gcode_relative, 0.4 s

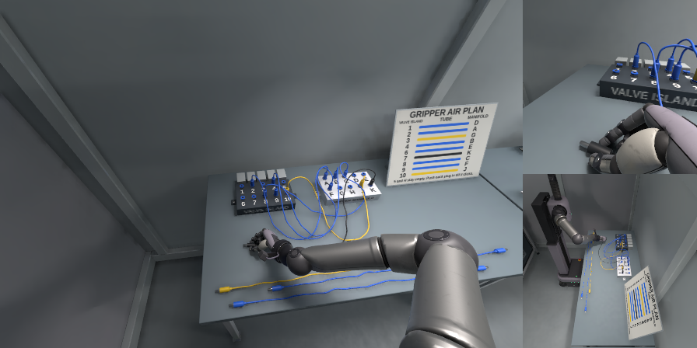R 454 -14 12, 10 70 -71, 99 -14 0, 4, tips 13 27 105, 13 50 106, 5 36 62, -8 34 55. Base. Camera 131 -10 679, 69 -7 -72, -11 -99 0

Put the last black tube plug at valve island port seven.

G91 G1 X3.9 Y-10.1 Z51.1 A-9.3 B-1.1 C2.6 S0.0
M100 (thumb) 1.5 4.4 -1.4
M100 (index) 1.1 -2.1 -1.9
M100 (middle) 0.0 0.1 -3.9
M100 (ring) 0.0 0.1 -2.3
